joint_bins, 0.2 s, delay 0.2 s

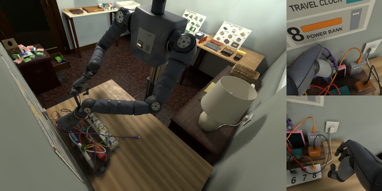R joints 15 37 -43 117 2 -76 93, 496 -170 157, 21 31 -93, 83 -56 0, 15, tips 17 26 106, 17 68 108, 6 43 74, -10 40 66, -21 39 59. L joints 46 12 -56 69 30 -45 58, 662 -31 171, 4 -49 -87, -100 -2 -3, 0, tips 14 -38 124, 17 -57 126, 7 -45 63, -10 -43 56, -22 -41 51. Torso joints 886. Base. Camera 708 497 856, -56 -42 -72, -69 71 12

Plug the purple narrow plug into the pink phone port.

128 128 128 128 128 128 128 39 128 128 128 128 128 128 128 128 128 128 128 128 128 128 128 128 128 128 128 128 128 128 0 128 128 128 128 128 128 128 128 128 128 128 128 128 128 128 128 128 128 128
